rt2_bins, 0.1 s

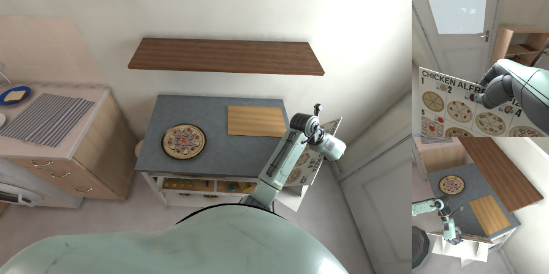R 694 -237 251, 49 -10 -87, -21 -98 -1, 0, tips 20 43 148, 26 64 150, 5 61 148, -16 58 146. Base. Head 26 54. Camera 96 31 902, 53 26 -81, 44 -90 0

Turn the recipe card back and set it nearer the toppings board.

0 131 140 134 128 128 128 255 128 128 128 128 128 128 128 128 128 128 128 128 128 128 128 128 128
